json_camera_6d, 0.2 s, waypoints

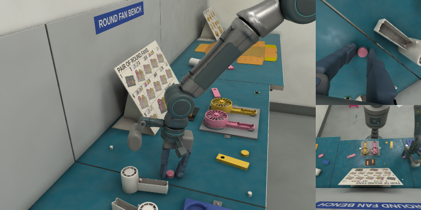R 25 208 851, -13 88 46, -99 -10 -8, 33. Base. Camera 594, -3 -89 -46
{"arm": {"position": [0.025, 0.208, 0.851], "rotation": [0.027, 0.466, -0.885, -0.991, -0.103, -0.084], "gripper": 0.033}, "base": [0.000, 0.000, 0.000]}

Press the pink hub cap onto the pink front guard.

{"arm": {"position": [0.026, 0.207, 0.851], "rotation": [0.027, 0.466, -0.885, -0.991, -0.104, -0.085], "gripper": 0.033}, "base": [-0.001, 0.000, 0.000]}
